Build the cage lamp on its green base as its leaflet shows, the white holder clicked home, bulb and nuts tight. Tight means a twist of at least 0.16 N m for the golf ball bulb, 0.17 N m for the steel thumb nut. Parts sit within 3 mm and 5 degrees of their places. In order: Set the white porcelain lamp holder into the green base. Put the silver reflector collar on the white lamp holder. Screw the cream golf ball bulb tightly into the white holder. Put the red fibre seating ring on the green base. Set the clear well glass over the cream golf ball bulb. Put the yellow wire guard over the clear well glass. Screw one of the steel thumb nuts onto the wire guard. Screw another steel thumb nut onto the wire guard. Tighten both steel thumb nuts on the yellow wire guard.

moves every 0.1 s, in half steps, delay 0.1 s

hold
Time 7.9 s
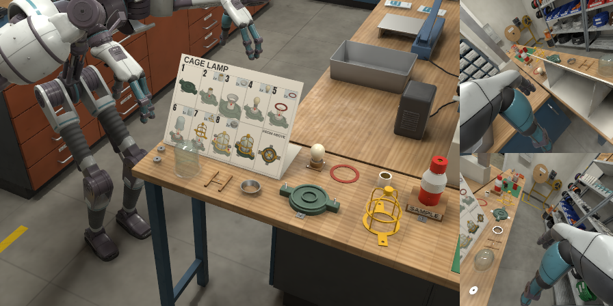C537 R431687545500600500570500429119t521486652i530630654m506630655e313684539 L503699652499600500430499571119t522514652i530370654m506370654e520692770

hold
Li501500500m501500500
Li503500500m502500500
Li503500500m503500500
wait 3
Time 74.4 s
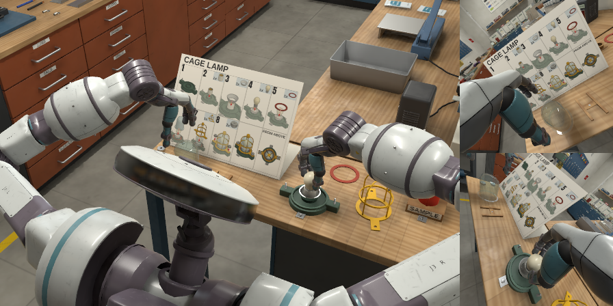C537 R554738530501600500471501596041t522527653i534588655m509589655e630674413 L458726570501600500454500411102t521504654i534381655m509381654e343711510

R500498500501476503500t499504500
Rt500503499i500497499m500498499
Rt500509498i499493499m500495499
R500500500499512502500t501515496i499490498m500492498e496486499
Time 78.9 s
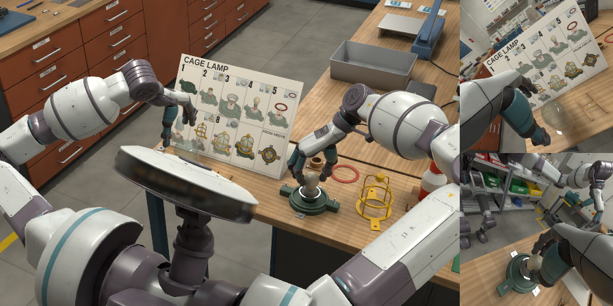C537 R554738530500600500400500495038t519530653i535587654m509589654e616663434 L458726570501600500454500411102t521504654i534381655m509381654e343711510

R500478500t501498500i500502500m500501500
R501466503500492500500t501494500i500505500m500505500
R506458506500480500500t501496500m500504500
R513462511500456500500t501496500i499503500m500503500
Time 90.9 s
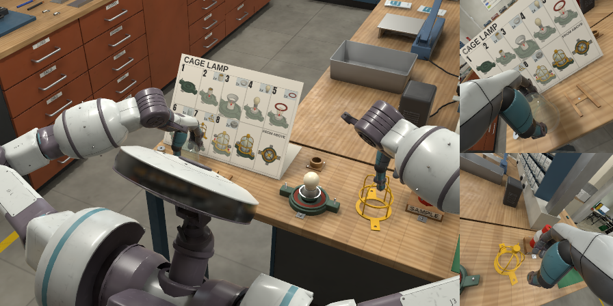C537 R601719504499600501586500550046t522524653i534590655m509591654e635676390 L463745566500600500454500411068t522486653i534397655m509397655e343717510

hold
R500500500
Rm499500500
hold
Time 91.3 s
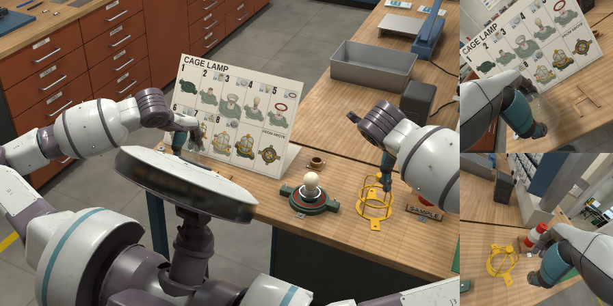C537 R603719503500600500589500545046t522525653i534591655m510591654e635676390 L463745567500600500454500411068t522486653i534398655m509397654e343717510

L501496498
L503488497
L511470487
L522450474
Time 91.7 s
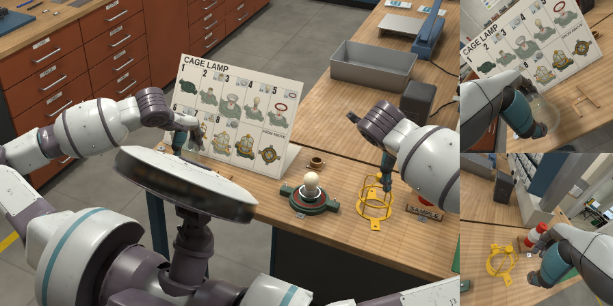C537 R603719503501600500589500545046t522525653i534591655m509591654e635676390 L463744566500600500454500411068t522486653i534398655m509397655e343717510

L534430457
L545420444e549480541
L554416438
L556418437
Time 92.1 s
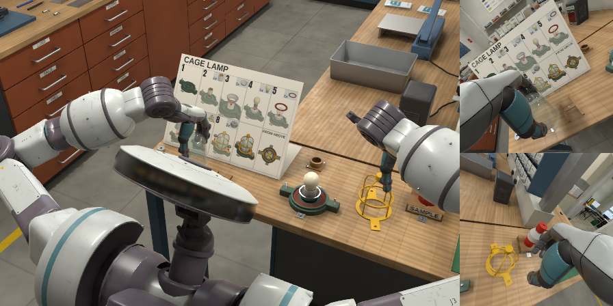C537 R604719503501600500589500545046t522525653i534591655m509591654e635676390 L471730557500600500454500411068t522486653i534398655m509397655e349715516

R500502500 L566430440
L577444449
L593462459e610482562
L605476467e617482558
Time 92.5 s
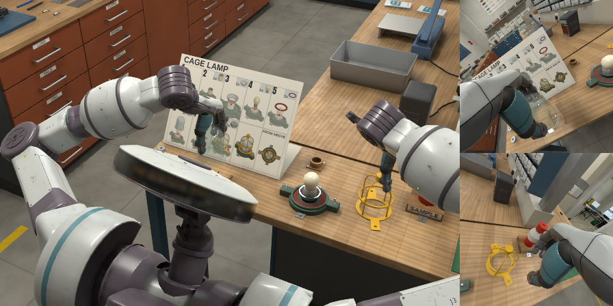C537 R603719503501600500589500545046t522525653i534591655m509591654e635676390 L485717546500600500454500411068t522486653i534398655m509397654e365711527

L613486470e624480552
L616490471e612462542
L616494471e609450532
L616490473e599438525
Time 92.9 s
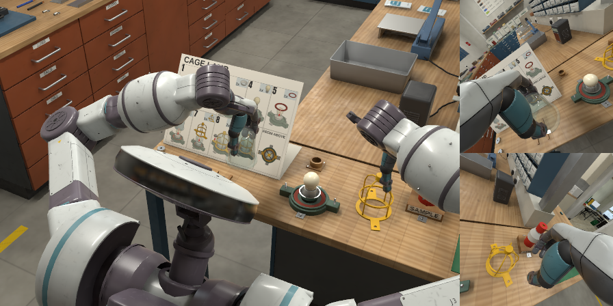C537 R604719503501600500589500545046t522525653i534591655m509591654e635676390 L508715540499600499454499411068t522486653i534398655m509397654e389707537

L616492473e608450519
L614492472e614468515
L614494472e616474509
L613494474e604452501
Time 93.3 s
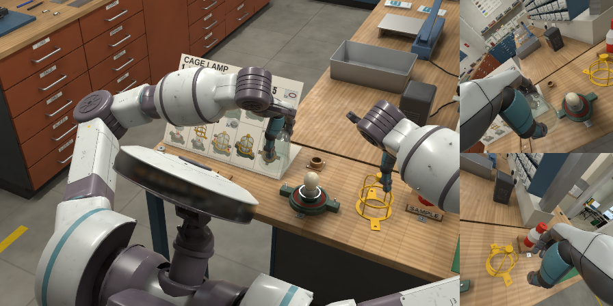C537 R604719503501600500589500545046t522525653i534591655m509591654e635676391 L531714535499600499454499411068t522486653i534398655m509397654e411697542

L604496477e591452496
L584502479e576474495
L556512486e552498497
L527516495e519506500
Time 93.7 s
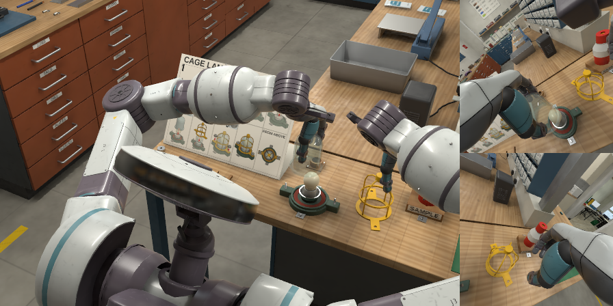C537 R604719503501600500589500545046t522525653i534591655m509591654e635676390 L550714531498600500454499411068t522486653i534398655m509397654e431689542

Re499494496 L506526500
L500536500
L501550498
L503556499
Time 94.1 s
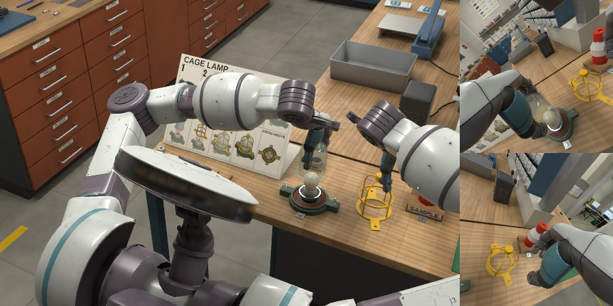C537 R603719503501600500589500545046t522525653i534591655m509591654e635675390 L553720530499600500454499411068t522486653i534398655m509397654e434691542

L504554499
L502544501
L500532500
L498520499e496506501
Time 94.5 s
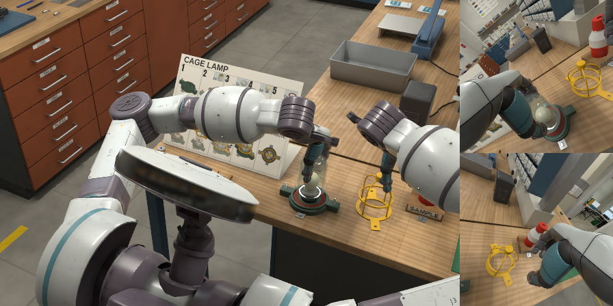C537 R604719503501600500589500545046t522525653i534591655m509591654e635675390 L553731530499600500454499411068t522486653i534398655m509397654e434698543

L500512500
L500502500
hold
hold
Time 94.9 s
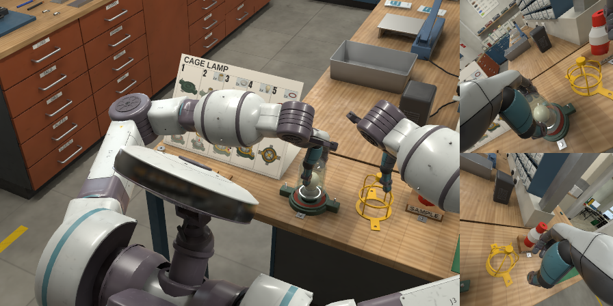C537 R604719503501600500589500545046t522525653i534591655m509591654e635675390 L553733530499600500454500411068t522486653i534398655m509397654e433699543

hold
L501502498
L501508498
L501514498
L501516498
L500522500
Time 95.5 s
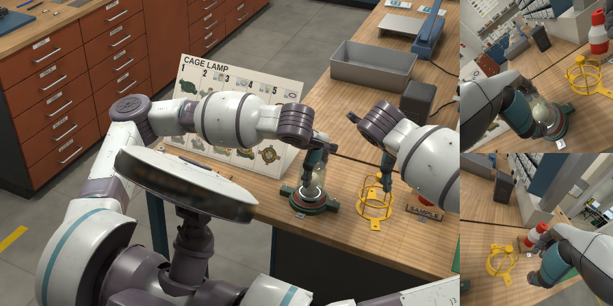C537 R604719503501600500589500545046t522525653i534591655m509591654e635675390 L553735530499600500454500411068t522486653i534398655m509397654e433700543

L500528500
L500526500
L498518499t500481498
hold
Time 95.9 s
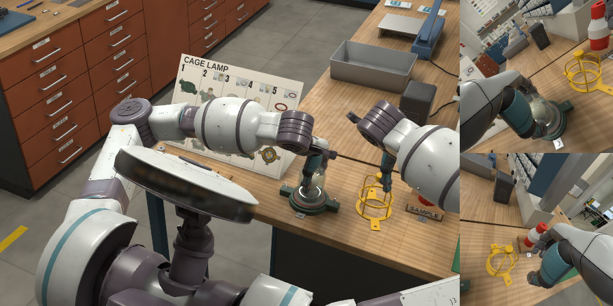C537 R604719503501600500589500545046t522525653i534591655m509591654e635675390 L553740530499600500454499411068t522486653i534398655m509397654e433703543

hold
L500500500
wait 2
R497500514
R494500530
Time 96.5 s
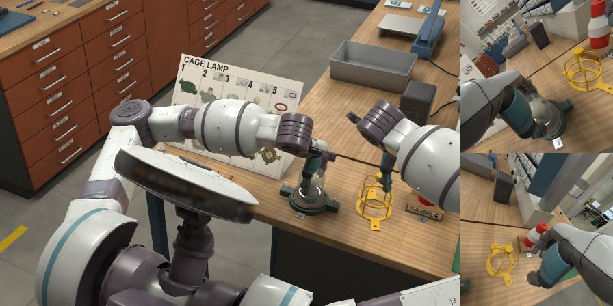C537 R604719503501600500589500545046t522525653i534591655m509591654e635675390 L553741530499600500454500411068t521486653i534398655m509397654e433704543

R489502549500498500500
R488502559
R489502555
R492500542502500501500
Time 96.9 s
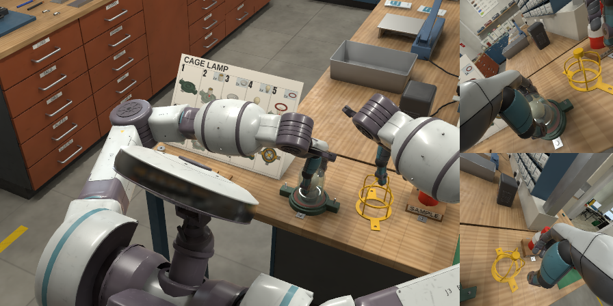C537 R602719511500600499589500546046t522525653i534591655m509591654e633674398 L553741530499600500454500411068t521486653i534398655m509397654e433704543

R496500522
hold
R501500498500500500500
R501500498
